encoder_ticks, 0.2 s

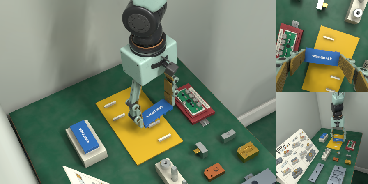R joints 48 42 117 0 21 32, 476 -505 73, -1 0 -100, 99 17 -1, 103. Torso joints 155. Camera 835 200 996, -28 -62 -73, -87 49 -8
2600,2526,3384,2043,2286,2416,103,155

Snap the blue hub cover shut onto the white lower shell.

2610,2522,3397,2026,2279,2319,93,155
